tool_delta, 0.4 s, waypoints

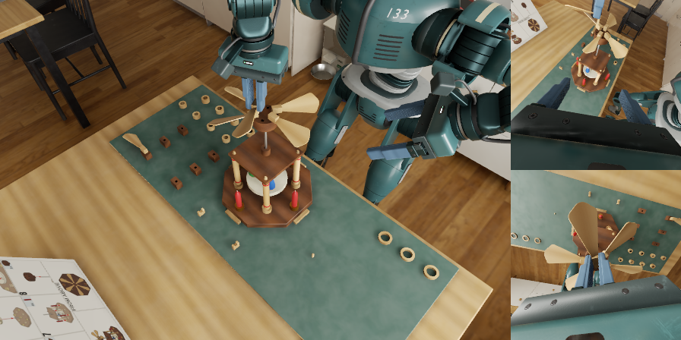R -23 494 541, -1 100 -2, -94 -1 35, 11. L 204 496 454, -69 62 38, 47 -2 88, 90. Base. Camera 833, -4 79 61, 100 5 0

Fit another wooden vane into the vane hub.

R498492510500500493489 L501500500500500500500 B500500500
